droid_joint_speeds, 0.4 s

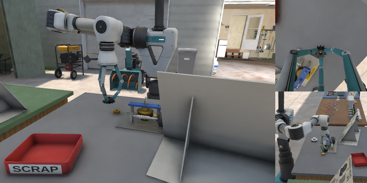R joints 112 43 -98 133 99 -84 -101, 464 -95 81, 0 0 -100, -99 -16 0, 24, tips 0 -20 199, 15 9 199, -16 9 199. Torso joints 247. Base. Camera 1068 273 340, -89 -34 -31, -37 93 3

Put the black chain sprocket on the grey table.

[-0.17, 0.08, -0.16, 0.02, -0.28, 0.11, -0.05, 0.95, 0.000, -0.005, 0.002, 0.007, 0.004, 0.002, -0.006, 0.004, 0.003, 0.000, 0.000, 0.000, 0.000]
